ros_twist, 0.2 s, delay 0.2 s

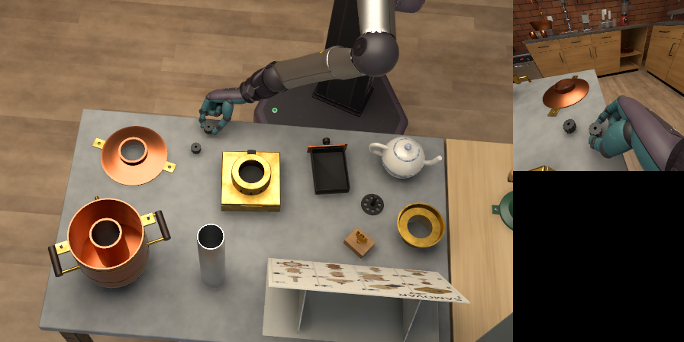R 502 -207 805, 67 -7 -74, -10 -100 0, 10, tips 15 30 124, 15 65 125, 7 45 63, -10 42 56, -22 42 51. Base. Camera 1344 281 2571, -40 -16 -90, -44 90 3

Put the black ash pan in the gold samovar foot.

twist: {linear: {x: 0.000, y: 0.000, z: 0.000}, angular: {x: 0.00, y: 0.00, z: 0.00}}
gripper: {position: 0.000}
thumb: {thumb_x: 0.000, thumb_y: 0.000, thumb_z: 0.000}
index: {index_x: 0.000, index_y: 0.000, index_z: 0.000}
middle: {middle_x: 0.000, middle_y: 0.000, middle_z: 0.000}
ring: {ring_x: 0.000, ring_y: 0.000, ring_z: 0.000}
little: {little_x: 0.000, little_y: 0.000, little_z: 0.000}
cmd_vel: {linear: {x: 0.000, y: 0.000}, angular: {z: 0.00}}
